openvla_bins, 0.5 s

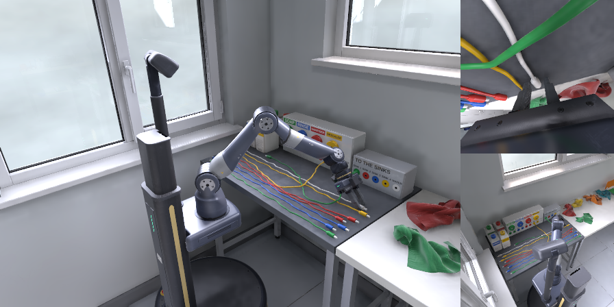R 537 210 1350, 44 88 -18, 81 -30 50, 28. Base. Camera 812, -6 -90 -42

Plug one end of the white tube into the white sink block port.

128 129 129 128 129 129 65 128 128 128
